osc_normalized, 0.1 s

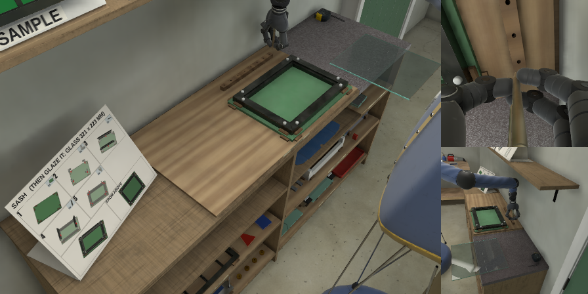R 832 -641 78, 6 -11 -99, 91 -41 10, 0, tips 0 -10 160, 15 12 163, -15 0 158. Base. Camera 164 824 1124, 37 -58 -73, -84 -54 0

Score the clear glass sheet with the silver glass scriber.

[0.008, 0.013, -0.008, 0.000, 0.000, 0.000, 1.00, 0.000, 0.000, 0.000, 0.000, 0.000, 0.000, 0.000, 0.006, 0.003, 0.000, 0.000, 0.000]
